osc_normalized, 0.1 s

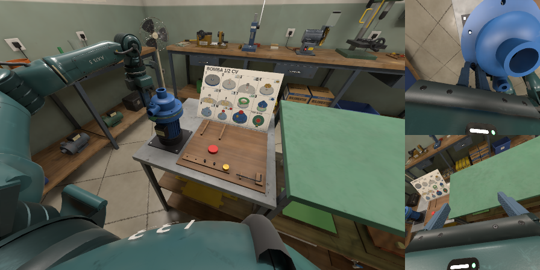R 214 -502 483, 86 4 -50, -4 -99 -14, 110. L 496 419 209, 0 -1 -100, -35 -94 1, 14. Base. Head 20 42. Camera 107 29 496, 69 26 -67, 35 -94 0

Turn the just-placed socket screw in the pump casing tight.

[0.000, 0.000, 0.000, 0.000, 0.000, 0.000, -1.00, 0.001, 0.006, 0.000, 0.003, -0.002, -0.274, 0.98, 0.000, 0.000, 0.000, 0.000, 0.000]
